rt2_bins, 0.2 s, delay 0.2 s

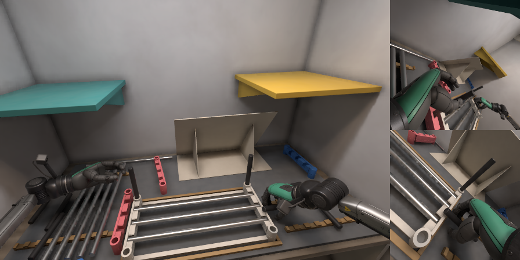R 579 -38 32, 5 4 -100, 74 66 7, 23, tips 15 27 124, 24 66 125, 6 66 125, -10 40 66, -21 39 59. L 438 452 155, 18 -98 0, -98 -18 8, 27, tips 15 -26 125, 24 -68 125, 6 -68 126, -10 -40 66, -21 -39 59. Base. Head 22 23. Camera 116 35 533, 83 35 -44, 38 -93 -2

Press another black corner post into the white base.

0 128 128 128 128 128 128 201 129 131 127 128 126 128 128 127 128 128 128 128 128 128 128 128 128 128 128 128 128 183 128 128 128 128 128 128 128 128 128 128 128 128 128 128 128 128 128 128 128 128
